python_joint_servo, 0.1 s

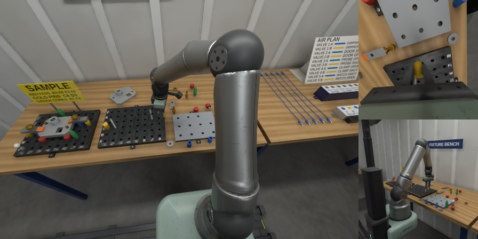R joints 5 31 30 104 -17 49 -44, 518 172 95, 0 5 -100, -97 22 1, 23. Torso joints 510. Base. Camera 8 141 666, 62 -7 -78, -12 -99 0
arm.servo_j([0.080, 0.539, 0.529, 1.815, -0.297, 0.850, -0.767])
arm.gripper.move(0.023)
torso.move(0.510)
base.move(0.000, 0.000, 0.000)

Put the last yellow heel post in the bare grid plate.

arm.servo_j([0.320, 0.593, 0.702, 1.867, -0.081, 0.614, -1.001])
arm.gripper.move(0.000)
